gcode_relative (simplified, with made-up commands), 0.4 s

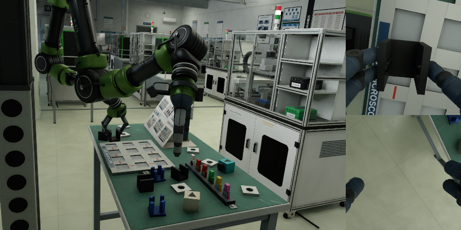R 288 -618 304, 0 0 -100, 46 89 0, 90, tips 0 -54 146, 12 53 147, -12 53 147. L 278 122 94, -5 23 -97, 99 10 -3, 47, tips 0 32 145, 12 -32 147, -12 -32 147. Base. Camera 16 -1213 530, 38 89 -24, 93 -37 7

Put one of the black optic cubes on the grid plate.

T1 G91 G1 X0.4 Y-0.4 Z-0.3 A0.0 B0.0 C0.0 S90.0
T2 G91 G1 X-1.6 Y-17.0 Z-28.9 A-0.7 B-1.1 C-2.1 S31.8
